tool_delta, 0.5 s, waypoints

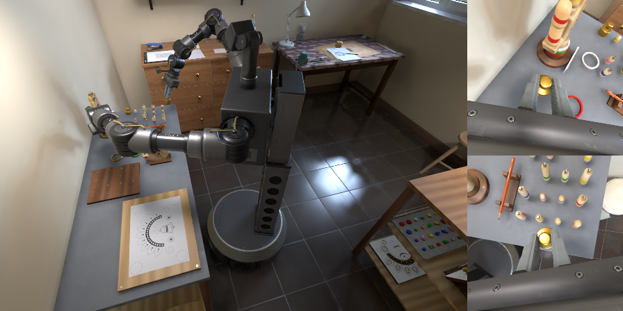R -395 746 1271, -36 89 -28, -60 0 80, 19. L -659 764 955, -43 71 56, 80 0 60, 19. Base. Camera 883, 1 70 71, 100 -1 0

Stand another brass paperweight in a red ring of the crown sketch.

R510500481499499500481 L489530471500500500481 B500500501
